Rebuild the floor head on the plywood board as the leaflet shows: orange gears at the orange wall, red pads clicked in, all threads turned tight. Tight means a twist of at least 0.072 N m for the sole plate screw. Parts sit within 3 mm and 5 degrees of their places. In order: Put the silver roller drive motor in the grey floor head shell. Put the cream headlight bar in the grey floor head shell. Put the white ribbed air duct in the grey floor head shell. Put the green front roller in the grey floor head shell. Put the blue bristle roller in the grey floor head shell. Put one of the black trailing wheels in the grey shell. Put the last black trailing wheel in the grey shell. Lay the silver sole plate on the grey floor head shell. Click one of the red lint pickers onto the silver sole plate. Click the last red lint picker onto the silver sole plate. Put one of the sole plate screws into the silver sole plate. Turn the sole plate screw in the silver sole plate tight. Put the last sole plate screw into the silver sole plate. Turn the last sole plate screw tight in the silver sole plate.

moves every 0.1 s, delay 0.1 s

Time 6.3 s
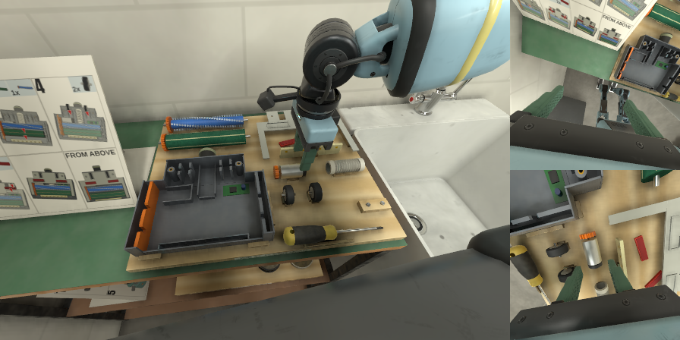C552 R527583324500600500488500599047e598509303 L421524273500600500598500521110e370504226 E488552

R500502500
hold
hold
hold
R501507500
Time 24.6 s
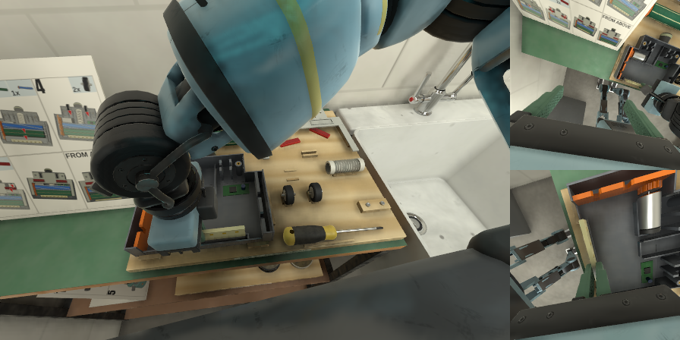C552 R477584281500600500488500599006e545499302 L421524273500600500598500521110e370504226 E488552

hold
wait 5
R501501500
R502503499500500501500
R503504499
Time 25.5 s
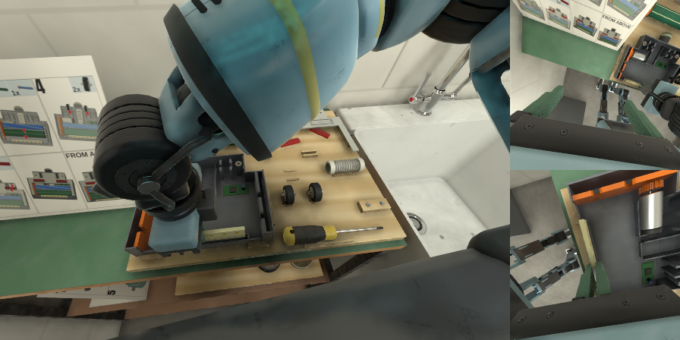C552 R477585281500600500489500599006e545499302 L421524273500600500598500521110e370504226 E488552

R502505500
R500504500
R499503501
hold
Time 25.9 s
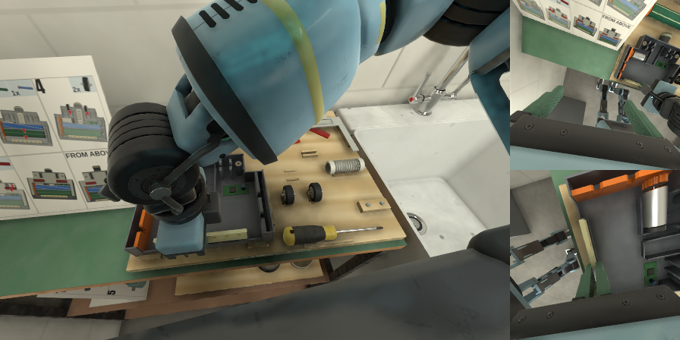C552 R478587280499600500488500599006e545500302 L421524273500600500598500521110e370504226 E488552

R500501501
R500502500
R500504500
R500505500500500500500
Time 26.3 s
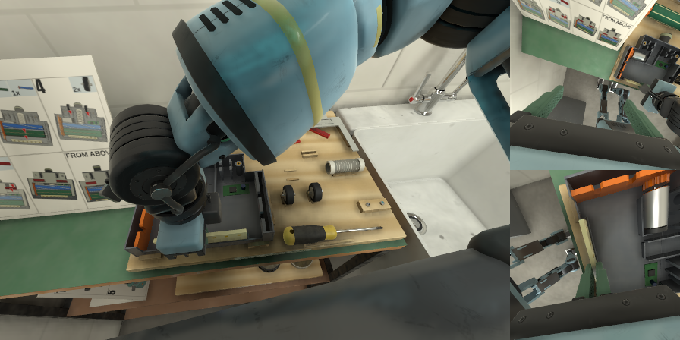C552 R478587280499600500488500599006e545500303 L421524273500600500598500521110e370504226 E488552

R500505500
R500505500
R500505500
hold
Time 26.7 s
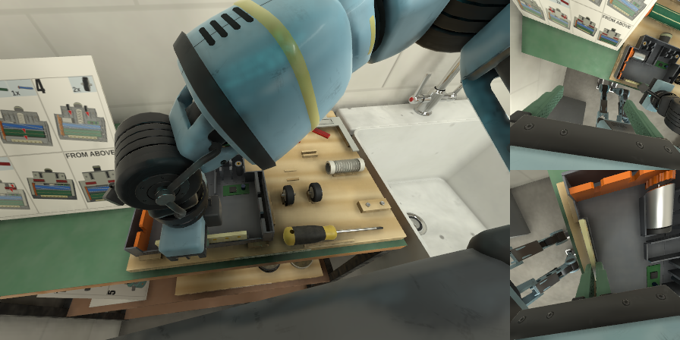C552 R478590280499600500488500599006e544501303 L421524273500600500598500521110e370504226 E488552

hold
R500501501
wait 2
R500501500500500501510
R500501500500500501509
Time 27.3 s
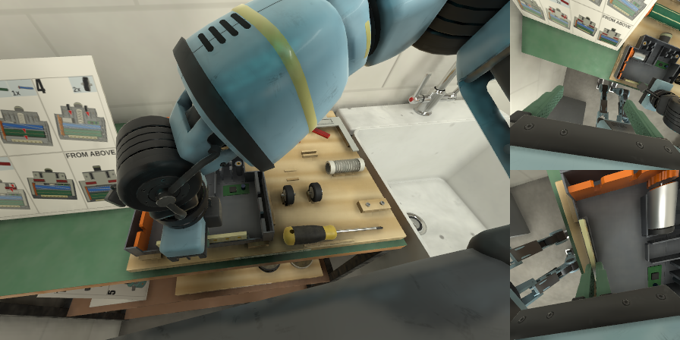C552 R478590280500600500488500599006e544502303 L421524273500600500598500521110e370504226 E488552

hold
hold
R500499500
R500491500
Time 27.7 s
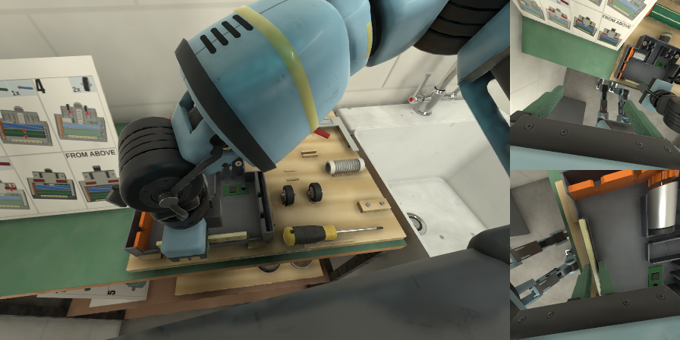C552 R478590280499600500488500599015e545502303 L421524273500600500598500521110e370504226 E488552

R501480500
R508473504e516485496
R517470509e526484497
R530478517e538490501
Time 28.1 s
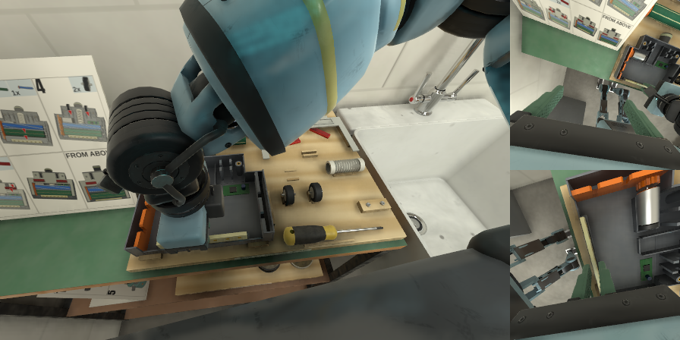C552 R482580282499600500488500599015e552496302 L421524273500600500598500521110e370504226 E488552

R540492524500500500532e546498504
R546500527500500499500e550503504
R547500527e550505501
R547500527e551507498
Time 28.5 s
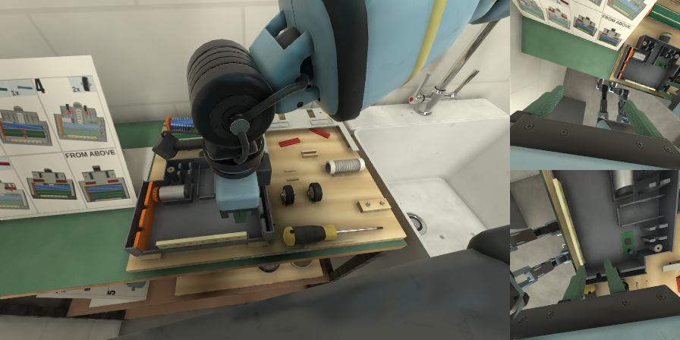C552 R500577293499600500488500599047e573496303 L421524273500600500598500521110e370504226 E488552

R547500527e550508495
R547500527
R547500527500500499500e550519493
R546501527e547524492
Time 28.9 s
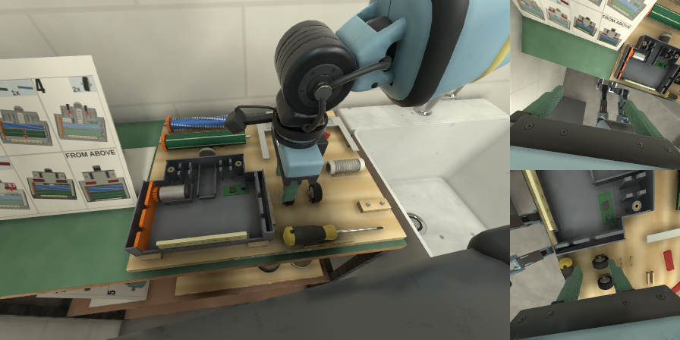C552 R520577305499600500488500599047e595502301 L421524273500600501598500521110e370504226 E488552

R547500527e544520487
R547500527e540515483
R547500527e535514482
R546500526e532518483
